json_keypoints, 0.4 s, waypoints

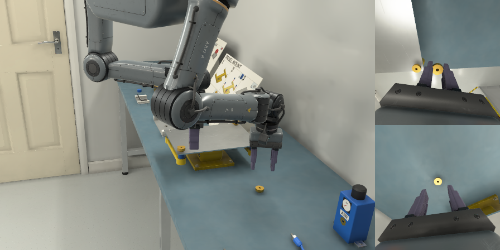R 248 -263 99, 0 0 -100, -63 78 -1, 50. L 116 -87 155, 0 0 -100, -68 -73 0, 25. Base. Camera -693 -855 708, 65 64 -40, 71 -70 2
{"right": {"points": [247.7, -263.0, 219.0, 270.1, -290.6, 99.1, 226.4, -236.1, 98.8]}, "left": {"points": [116.3, -86.5, 275.4, 100.6, -103.7, 155.5, 131.4, -70.3, 155.3]}, "base": [0.0, 0.0, 0.000]}

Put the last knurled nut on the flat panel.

{"right": {"points": [247.8, -263.4, 162.7, 270.4, -291.0, 42.9, 226.6, -236.5, 42.5]}, "left": {"points": [124.3, -59.6, 276.8, 125.3, -70.0, 156.8, 123.3, -49.9, 156.8]}, "base": [-0.1, 0.1, 0.000]}
